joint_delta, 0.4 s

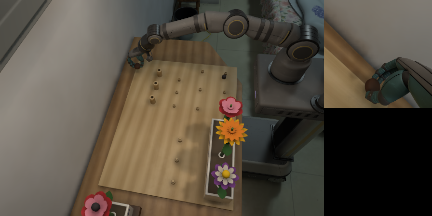R joints 6 70 21 37 -31 39 16, 730 18 64, 0 -1 -100, 100 -5 0, 25, tips 13 19 105, 20 57 105, 5 57 106. Torso joints 573. Base. Camera 415 735 878, 16 -51 -85, -98 -18 -7

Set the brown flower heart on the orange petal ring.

R493412483617493472551485t501507498i499497499m500496499 B500500500
